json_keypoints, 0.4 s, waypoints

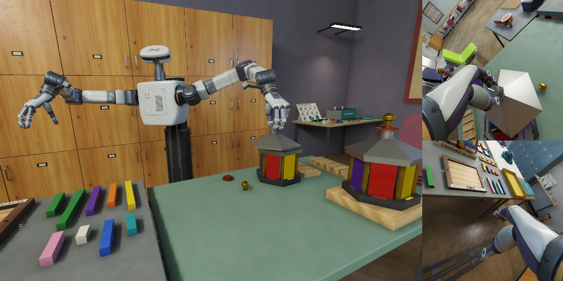R 601 -270 283, 0 0 -100, 100 0 0, 96, tips 15 -12 123, 21 106 124, 4 106 125, -13 107 122, -28 104 102. L 348 713 247, 0 0 -100, -82 -57 0, 24, tips 15 -27 124, 24 -65 126, 6 -66 125, -10 -42 56, -22 -42 51. Base. Camera 1164 759 368, -91 -35 -21, -35 94 -4
{"right": {"points": [601.2, -270.3, 402.5, 543.2, -270.2, 282.6, 659.2, -270.2, 282.5], "thumb": [15.0, -12.0, 123.1], "index": [21.1, 105.6, 124.2], "middle": [4.0, 106.3, 125.3], "ring": [-12.5, 106.7, 121.6], "little": [-28.1, 104.4, 102.2]}, "left": {"points": [347.2, 713.1, 367.0, 329.8, 700.7, 246.9, 365.6, 725.9, 247.1], "thumb": [15.2, -26.5, 124.2], "index": [24.2, -64.9, 125.6], "middle": [6.1, -65.6, 125.4], "ring": [-10.1, -42.1, 56.2], "little": [-22.0, -42.2, 50.9]}, "base": [0.0, 0.0, 0.000]}

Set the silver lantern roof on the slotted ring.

{"right": {"points": [601.1, -270.5, 402.6, 543.1, -270.5, 282.6, 659.1, -270.5, 282.6]}, "left": {"points": [263.0, 728.8, 369.1, 251.2, 720.4, 249.1, 275.3, 736.0, 249.1], "thumb": [16.9, -44.0, 119.4], "index": [23.0, -56.1, 122.7], "middle": [5.9, -56.9, 122.3], "ring": [-10.5, -41.6, 56.8], "little": [-21.6, -42.2, 50.7]}, "base": [-0.1, 0.1, 0.000]}
